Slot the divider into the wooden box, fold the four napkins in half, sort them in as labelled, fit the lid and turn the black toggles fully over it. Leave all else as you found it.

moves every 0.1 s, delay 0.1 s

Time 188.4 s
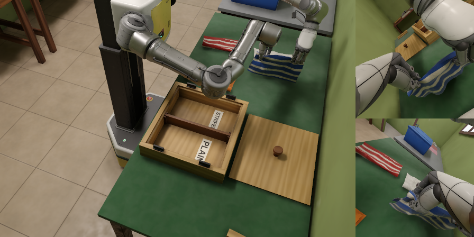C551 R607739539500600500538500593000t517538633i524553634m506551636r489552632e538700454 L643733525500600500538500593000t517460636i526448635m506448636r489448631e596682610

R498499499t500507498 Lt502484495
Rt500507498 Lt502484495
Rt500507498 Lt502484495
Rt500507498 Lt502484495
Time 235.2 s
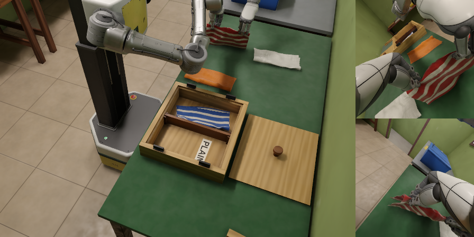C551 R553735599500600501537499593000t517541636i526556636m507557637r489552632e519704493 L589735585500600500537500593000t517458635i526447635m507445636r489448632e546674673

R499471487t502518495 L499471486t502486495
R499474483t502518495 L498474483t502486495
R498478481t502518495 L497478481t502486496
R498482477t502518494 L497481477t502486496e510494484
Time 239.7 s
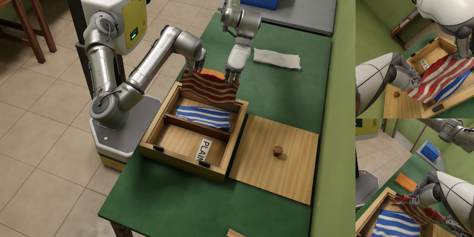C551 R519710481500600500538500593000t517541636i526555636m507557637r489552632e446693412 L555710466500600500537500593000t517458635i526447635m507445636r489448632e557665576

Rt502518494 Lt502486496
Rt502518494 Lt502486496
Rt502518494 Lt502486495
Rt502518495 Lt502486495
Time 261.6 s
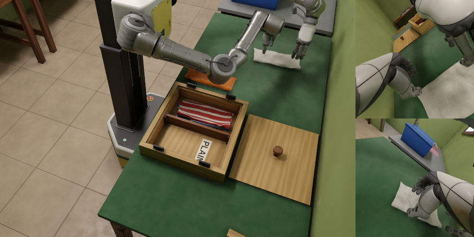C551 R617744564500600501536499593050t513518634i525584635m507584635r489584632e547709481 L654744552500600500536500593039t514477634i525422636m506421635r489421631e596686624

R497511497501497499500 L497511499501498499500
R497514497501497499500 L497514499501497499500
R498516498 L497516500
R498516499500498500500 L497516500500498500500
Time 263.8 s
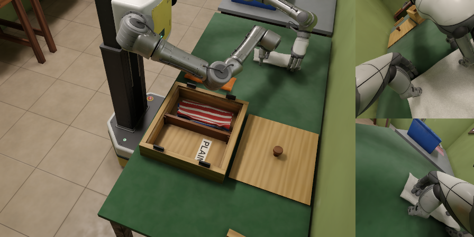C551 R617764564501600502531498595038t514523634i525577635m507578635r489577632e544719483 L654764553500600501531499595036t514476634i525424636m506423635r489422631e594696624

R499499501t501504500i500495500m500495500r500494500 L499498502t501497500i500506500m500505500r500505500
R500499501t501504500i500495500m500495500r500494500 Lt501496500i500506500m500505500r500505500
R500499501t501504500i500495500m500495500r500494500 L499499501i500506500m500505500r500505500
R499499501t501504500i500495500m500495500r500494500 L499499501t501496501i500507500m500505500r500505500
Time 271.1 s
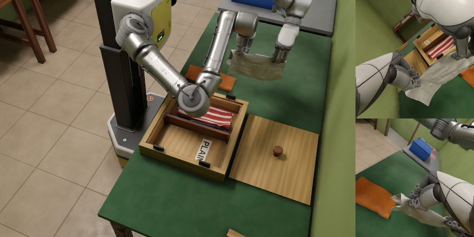C551 R572709512501600500538499592000t516539635i525553635m507554636r489551632e516701428 L607709497500600500539500592000t517458635i525445636m506446636r489449631e595667603

R478498477t502515495 L478499477t502487496e497497479
R481499480t502515495 L481499481t502487496e497498482
R485499485t502515495 L485498485t502487496
R490499491t502515495 L489498490t502487496
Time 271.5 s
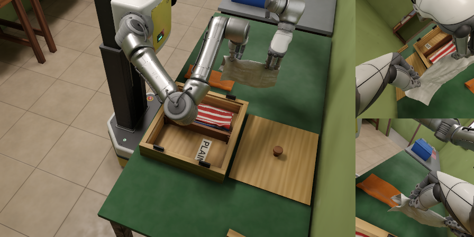C551 R563709502501600501538499592000t516539635i525553635m507555636r489551632e505701420 L599709487500600500538500592000t517458635i525445636m506446636r489449631e594665595

R494499495t502515495 L493499495t502487496
R497499498t502515495 Lt502487496
Rt502515496 Lt502487496
Rt502515496 Lt502487496
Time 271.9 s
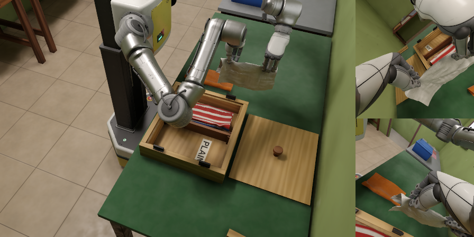C551 R560709498500600501538499592000t516539635i525553635m507554636r489551632e501700418 L595709484500600500539500592000t517458635i525445636m506446636r489449631e594664592

Rt502515496 Lt502487496
Rt502515495 Lt502487496
Rt502515495 Lt502487496
R500499503t502515495 L500500502t502487496
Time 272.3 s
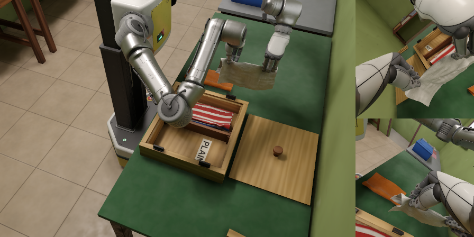C551 R560709498500600500538500592000t516539636i525553635m507555636r489551632e501700418 L595709484500600500539500592000t517458635i525445636m506446636r489449631e594664592

R500500504t502515495 L500500503t502487496
Rt502515495 Lt502487496
Rt502515495 Lt502487496
Rt502515496 Lt502487496
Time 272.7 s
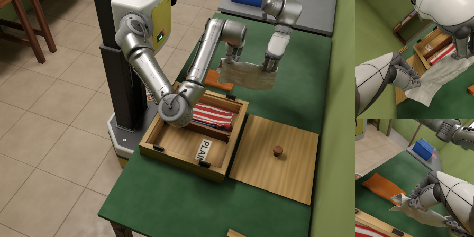C551 R560709499500600500538500592000t516539635i525553635m507554636r489551632e501700418 L596709484500600500539500592000t517458635i525445636m506446636r489449631e594665593

Rt502515496 Lt502487496
Rt502515496 Lt502487496
Rt502515495 Lt502487496
Rt502515495 Lt502487496
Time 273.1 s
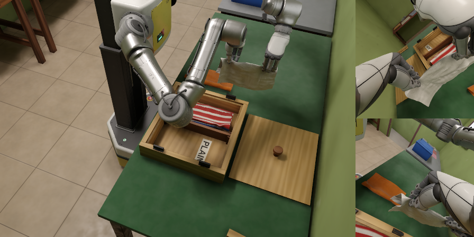C551 R560709499500600500538500592000t516539636i525553635m507555636r489551632e501700418 L596709484500600500539500592000t517458635i525445636m506446636r489449631e594665593

Rt502515495 Lt502487496 B499499500
Rt502515495 Lt502487496 B497493500
Rt502515495 Lt502487496 B493484500
Rt502515495 L498499499500500499500t502487496 B489473499
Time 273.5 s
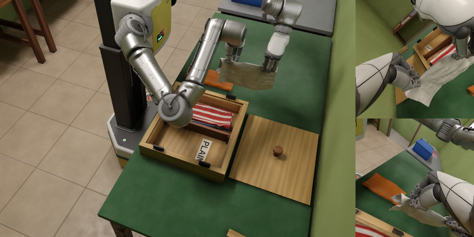C551 R559709499500600500538500592000t516539635i525553635m507555636r489551632e500700418 L595709484500600500539500592000t517458635i525445636m506446636r489449631e593665592

Rt502515496 Lt502487496 B484463498
Rt502515496 Lt502487496 B481455498
Rt502515496 Lt502487496 B478449499
R499499500t502515495 Lt502487496 B476444499
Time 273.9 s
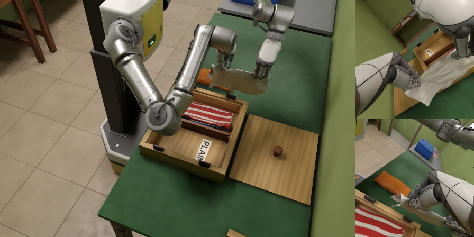C551 R547709486500600500539500592000t516539636i525553635m507555636r489551632e488700406 L583709472500600500539500592000t517458635i525445636m506446636r489449631e582664580

Rt502515495 Lt502487496 B474441498
Rt502515495 Lt502487496 B474439498
Rt502515495 Lt502487496 B474439498
Rt502515495 L499499501t502487496 B475442498
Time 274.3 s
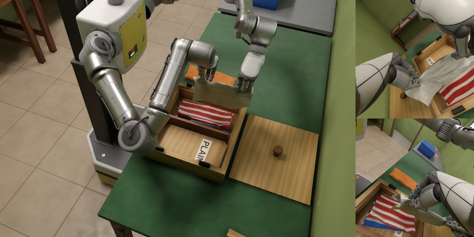C551 R527709466500600500539500592000t516539635i525553635m507555636r489551632e468700386 L563709451501600500539500592000t517458635i525445636m506446636r489449631e562664560

Rt502515495 Lt502487496 B477446498
Rt502515496 Lt502487496 B479452498
R501499503499501500500t502515496 Lt502487496 B482459499
Rt502515496 Lt502487496 B486467499
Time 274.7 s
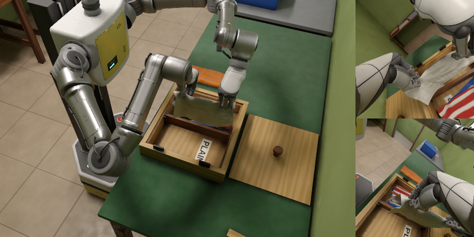C551 R509709447500600501539499592000t516539635i525553635m507554636r489551632e449700368 L544709432501600500540500592000t517458635i525445636m506446636r489449631e544664541

Rt502515495 Lt502487496 B490476499
Rt502515495 Lt502487496 B494487499
Rt502515495 Lt502487496
Rt502515495 Lt502487496
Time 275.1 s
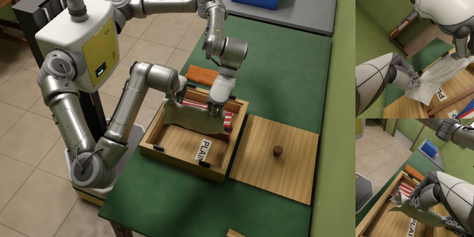C551 R500709439500600500541500591000t516539635i525553635m507555636r489551632e441700360 L535709423501600500540499592000t517458635i525445636m506446636r489449631e535665533

Rt502515495 Lt502487496
Rt502515495 Lt502487496
Rt502515496 Lt502487496
Rt502515496 Lt502487496
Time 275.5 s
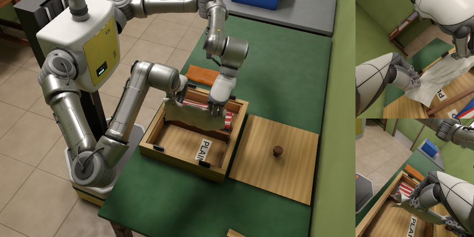C551 R501709440500600500540500591000t516539635i525553635m507554636r489551632e440700360 L536709424500600500540500592000t517458635i525445636m506446636r489449631e536665532

Rt502515496 Lt502487496
Rt502515495 Lt502487496
Rt502515495 Lt502487496
Rt502515495 Lt502487496
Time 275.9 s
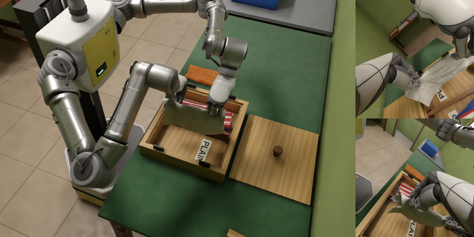C551 R500709439500600500541500591000t516539636i525553635m507555636r489551632e440700360 L536709424501600500540500592000t517458635i525445636m506446636r489449631e535664532

Rt502515495 Lt502487496
Rt502515495 Lt502487496
Rt502515495 Lt502487496
Rt502515496 Lt502487496
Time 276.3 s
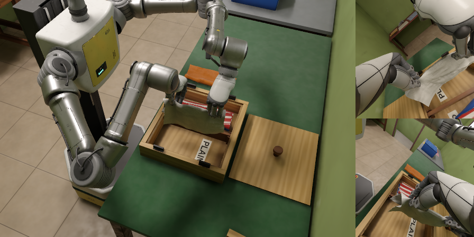C551 R500709439500600500540500591000t516539635i525553635m507554636r489551632e440700360 L536709424501600500540500592000t517458635i525445636m506446636r489449631e535664532

Rt502515496 Lt502487496
Rt502515496 Lt502487496
Rt502515495 Lt502487496
Rt502515495 Lt502487496
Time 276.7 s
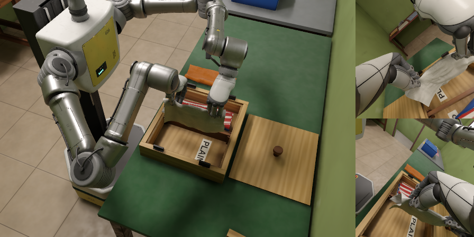C551 R500709439500600500541500591000t516539636i525553635m507555636r489551632e440700360 L536709424501600500540500592000t517458635i525445636m506446636r489449631e535664532

Rt502515495 Lt502487496
Rt502515495 Lt502487496
Rt502515495 Lt502487496
Rt502515495 Lt502487496
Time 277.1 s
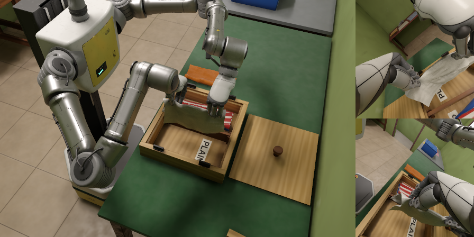C551 R500709439500600500541500591000t516539635i525553635m507555636r489551632e440700360 L536709424501600500540500592000t517458635i525445636m506446636r489449631e535664532

Rt502515496 Lt502487496
Rt502515496 Lt502487496
Rt502515496 Lt502487496
Rt502515495 Lt502487496
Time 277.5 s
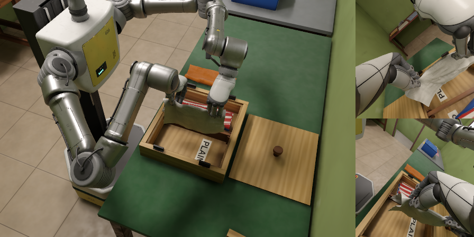C551 R500709439500600500541500591000t516539636i525553635m507555636r489551632e440700360 L536709424501600500540500592000t517458635i525445636m506446636r489449631e535664532

Rt502515495 Lt502487496
Rt502515495 Lt502487496
Rt502515495 Lt502487496
R500501501t502515495 L500501501t502487496
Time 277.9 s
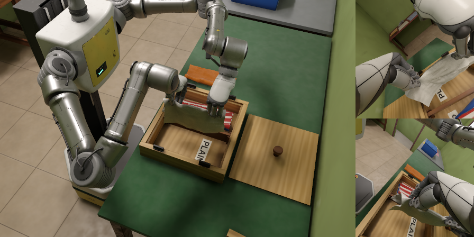C551 R500709439500600500540500591000t516539635i525553635m507555636r489551632e440700360 L536709424501600500540500592000t517458635i525445636m506446636r489449631e535664532

R501504500500499500500t502515495 L501503501500499500500t502487496
R502507499500498500500t502515496 L502506501500498500500t502487496
R502509499500498500500t502515496 L503509501500498500500t502487496
R502512500500498500500t502515496 L503512502t502487496
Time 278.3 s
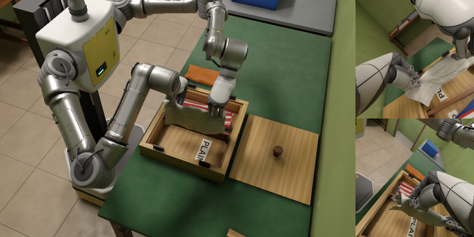C551 R501711439500600500539500592000t516539635i525553635m507554636r489551632e440701360 L536711424501600500539500592000t517458635i525445636m506446636r489449631e536665532

R501515500t502515495 L502514502500499500500t502487496
R500516501t502515495 L501516501t502487496
R500517502t502515495 L500517501t502487496
R499517502t502515495 L499517502499500500500t502487496
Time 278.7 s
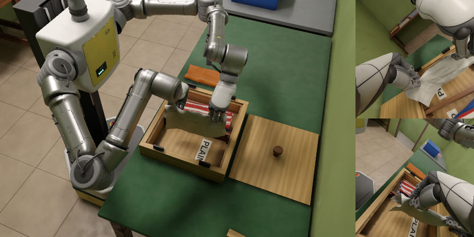C551 R502717438500600500538500593000t516539635i525553635m507555636r489551632e438705360 L538718424500600500537499593000t517458635i525445636m506446636r489449631e536669533

R500516503t502515495 L500516503t502487496
R501516505t502515495 L501516506t502487496e501507503
R502515508t502515496 L502515509t502487496e502507503
R503512511t502515496 L503512511t502487496
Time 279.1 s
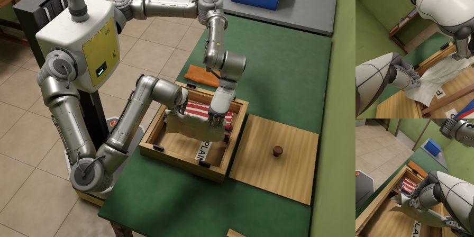C551 R502725439500600500538500593000t516539635i525553635m507554636r489551632e437710361 L538725425500600500537500593000t517458635i525445636m506446636r489449631e537673534

R504509515t502515496 L504509515t502487496
R506506519t502515495 L506506519t502487496
R507504519t502515495 L507504519t502487496
R505505516t502515495 L505504516t502487496
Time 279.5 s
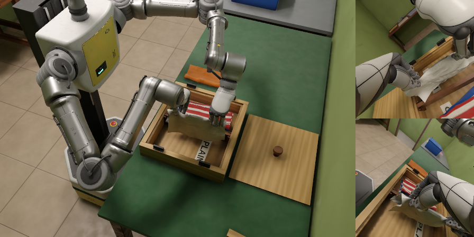C551 R504730445500600500538500593000t516539636i525553635m507555636r489551632e441714364 L540730430500600500537500593000t517458635i525445636m506446636r489449631e538676539

R502506509t502515495 L502506509t502487496
R499509500t502515495 L499509500t502487496
R496510493t502515495 L496510493t502487496
R493508487499500500500t502515496 L494508487499500501500t502487496
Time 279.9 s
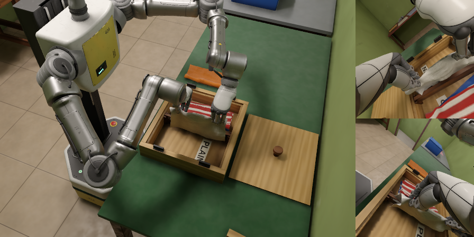C551 R506733449500600500538500593000t516539635i525553635m507554636r489551632e443716367 L542733434500600499537500593000t517458635i525445636m506446636r489449631e538678543

R492506484498500500500t502515496 L493506484t502487496
R493505485498500501500t502515496 L493505485498500500500t502487496e498505485
R493507486498500501500t502515495 L493506486497500500500t502487496e498506488
R494508487497500501500t502515495 L493508487497500501500t502487496e498508488
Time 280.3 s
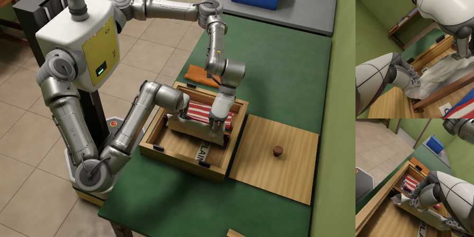C551 R503736442499600498538502593000t516539636i525553635m507555636r489551632e437716363 L539736428499600498537502593000t517458635i525445636m506446636r489449631e538680537

R494509487497500501500t502515495 L494509488497500501500t502487496e498509489
R494510488497500501500t502515495 L495510489497500501500t502487496e498511489
R495510489497500501500t502515495 L494510489497500501500t502487496e497513490
R495511490497500502500t502515495e492502499 L494511490497500501500t502487496e498514491
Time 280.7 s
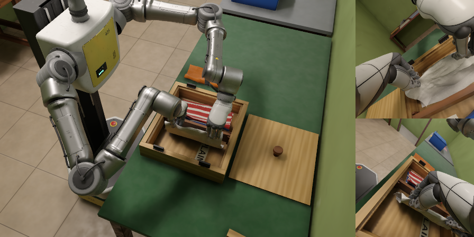C551 R501741436498600494537506593000t516539635i525553635m507554636r489551632e432717361 L537741422497600494537506593000t517458635i525445636m506446636r489449631e537683533

R495512491497500501500t502515496 L495512491497499501500t502487496
R495514491497500501500t502515496 L495514491497500501500t502487496
R496512491497500501500t502515496 L496512491497500500500t502487496
R496514492497500501500t502515495 L496514493498500500500t502487496
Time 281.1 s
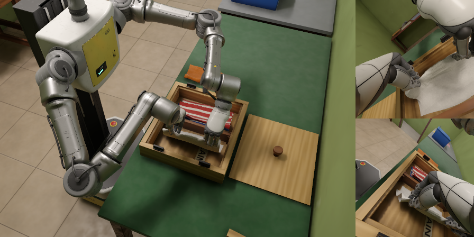C551 R499746431496599490537510592000t516539636i525553635m507555636r489551632e428718360 L535746417496599490537511592000t517458635i525445636m506446636r489449631e536689530

R496514493t502515495 L496514493498500501500t502487496
R496514494498500501500t502515495 L496514493498500501500t502487496
R496514494t502515495 L496515494498500500500t502487496
R497515495498500500500t502515495 L497514495498500500500t502487496
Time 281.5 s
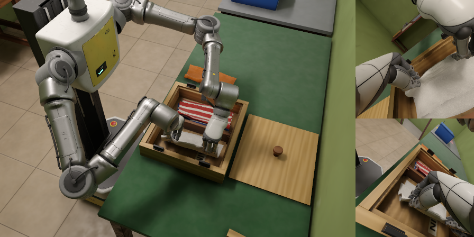C551 R497753427495599487537514592000t516539635i525553635m507555636r489551632e425720360 L533753413494599488537514592000t517458635i525445636m506446636r489449631e534694527

R497513496t502515495 L497513496t502487496
R497511497499500500500t502515496 L497512497499499500500t502487496
R498509497t502515496 L498509498t502487496
R499506499t502515496 L499505499499500500500t502487496
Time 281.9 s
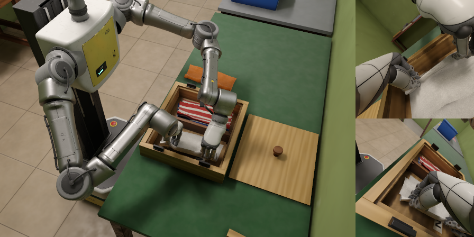C551 R496759425494599486537516592000t516539635i525553635m507554636r489551632e422722360 L532759410494599486537515592000t517458635i525445636m506446636r489449631e533699525

R499503500t502515495 L499502500t502487496
Rt502515495 Lt502487496
Rt502515495 Lt502487496
Rt502515495 Lt502487496
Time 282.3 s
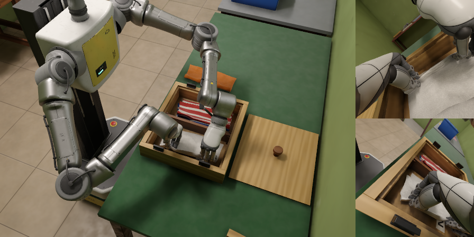C551 R496761424494599485537516592000t516539635i525553635m507554636r489551632e421723360 L532761409494599485537516592000t517458635i525445636m506446636r489449631e533700525

Rt502515495 Lt502487496
R500498502t502515495 Lt502487496
R500497502t502515496 L499498502t502487496
R500496503t502515496 L500496504t502487496
R501493505t502515496 L501493505t502487496
R502491507t502515495 L501491507t502487496
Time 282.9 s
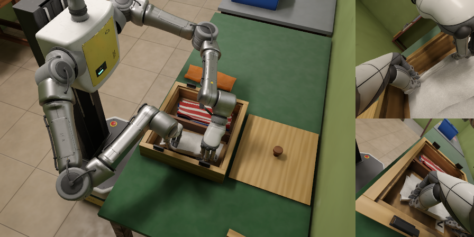C551 R496760424494599485537516592000t516539636i525553635m507555636r489551632e422722360 L532760410494599485537516592000t517458635i525445636m506446636r489449631e533700525

R503489509t502515495 L502489509501500500500t502487496
R503487510501500500500t502515495 L503487510t502487496e503491505
R503487510t502515495 L503487510t502487496e503490506
R503487510501500500500t502515495 L503487510501501499500t502487496
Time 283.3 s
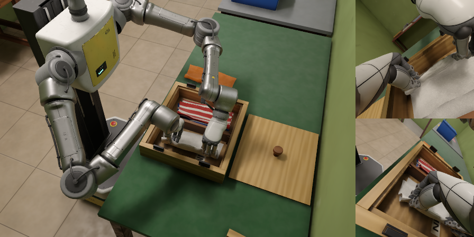C551 R498755428494599486537515592000t516539635i525553635m507555636r489551632e425721360 L533755413494599486537515592000t517458635i525445636m506446636r489449631e534697528

R503487511501500500500t502515495 L503487511t502487496
R504487511t502515495 L503487511502500500500t502487496
R504487512502500499500t502515496 L504487512502499500500t502487496
R503488512t502515496 L504487512502500499500t502487496
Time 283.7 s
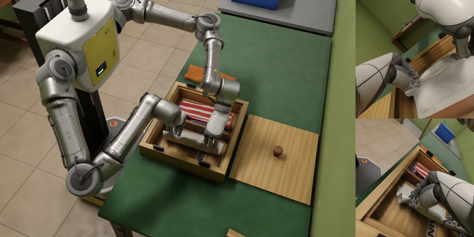C551 R499750432495599487537514592000t516539635i525553635m507554636r489551632e430719361 L535750418495599488537513592000t517458635i525445636m506446636r489449631e536693532

R503488512502500499500t502515496 L504487512502500499500t502487496
R504488512502500499500t502515495 L503488512502500499500t502487496
R504489513502500499500t502515495 L504490513t502487496
R504490513502500499500t502515495 L504490513502500500500t502487496
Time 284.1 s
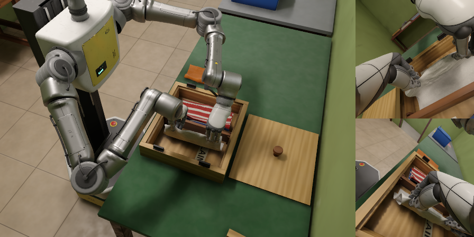C551 R501745437496599491537510592000t516539635i525553635m507555636r489551632e434719363 L537745423497600491537510592000t517458635i525445636m506446636r489449631e537689535

R505491513t502515495 L504490513502500500500t502487496
R505491513502500499500t502515495 L504490513502500499500t502487496
R504491514t502515495 L504491514t502487496
R504492513502500499500t502515496 L504492513502500499500t502487496
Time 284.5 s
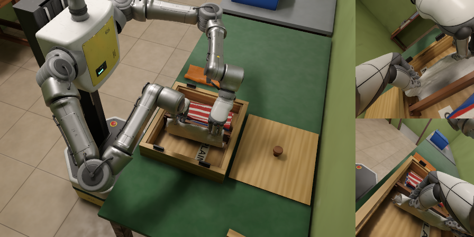C551 R504741443497600493537507593000t516539635i525553635m507554636r489551632e438718365 L539742428497600493537507593000t517458635i525445636m506446636r489449631e538686539

R503494512t502515496 L504494512t502487496
R502496509t502515496 L502496509t502487496e501494504
R501497506t502515495 L501497506501500500500t502487496e500496501
R501497503501500500500t502515495 L500497503t501487496
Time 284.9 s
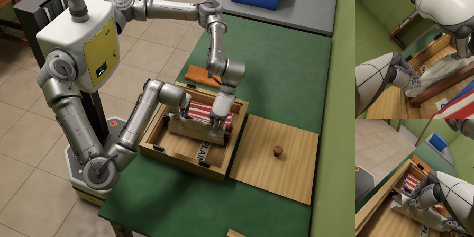C551 R505740447498600495537506593000t516539636i525553635m507555636r489551632e442719367 L541740433498600495537505593000t517458635i525445636m506446636r489449631e538683543

Rt502515495 Lt502487496
Rt502515495 Lt502487496
Rt502515495 L500499501t502487496
Rt502515495 Lt501487496
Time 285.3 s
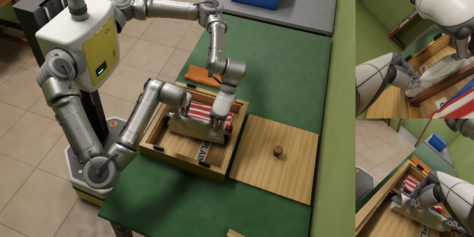C551 R505739447498600496537505593000t516539635i525553635m507554636r489551632e442718367 L541739433498600496537505593000t517458635i525445636m506446636r489449631e538683543

Rt502515495 Lt501487496
Rt502515496 Lt502487496
Rt502515496 Lt502487496
Rt502515496 Lt502487496
Rt502515495 Lt502487496
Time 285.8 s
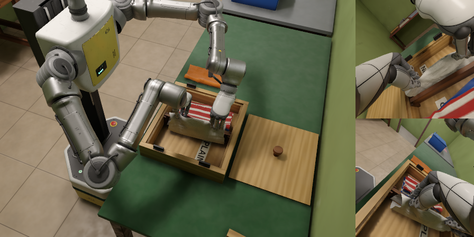C551 R505739447498600496537505593000t516539636i525553635m507555636r489551632e443718367 L541739433498600496537505593000t517458635i525445636m506446636r489449631e538683544

Rt502515495 Lt502487496
Rt502515495 Lt502487496
Rt502515495 Lt502487496
Rt502515495 Lt502487496
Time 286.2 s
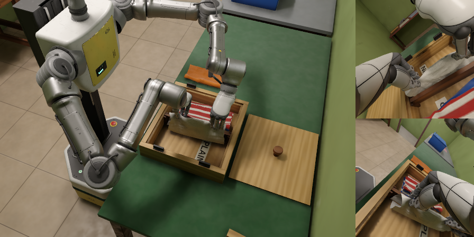C551 R505739447498600496537505593000t516539635i525553635m507555636r489551632e442718367 L541739433498600496537505593000t517458635i525445636m506446636r489449631e538683543

Rt502515495 Lt502487496
R499500501t502515496 L499499500t502487496
R499501500t502515496 L499500500t502487496
R498502499t502515496 L498501499t502487496
R497504497499500500500t502515495 L498503497t502487496
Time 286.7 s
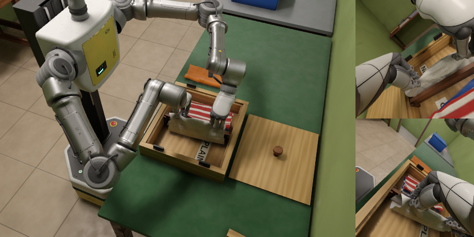C551 R505739447498600496537505593000t516539636i525553635m507555636r489551632e442718367 L541739433498600496537505593000t517458635i525445636m506446636r489449631e538683543

R496506495t502515495 L497505494499500500500t502487496
R496508492499500500500t502515495 L496508493t502487496
R496509491499500500500t502515495e492507498 L496509492498500500500t502487496
R495510491498500500500t502515495 L496510491t502487496
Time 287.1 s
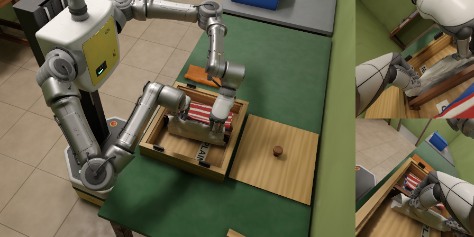C551 R504742445498600495537506593000t516539635i525553635m507555636r489551632e440719366 L540742430498600495537505593000t517458635i525445636m506446636r489449631e538685541

R495510492498500501500t502515495 L496510491498500500500t502487496
R495510492498500501500t502515495 L495510492498500501500t502487496
R495511491498500501500t502515496 L495510492498500501500t502487496
R496511491498500500500t502515496 L495511491498500500500t502487496
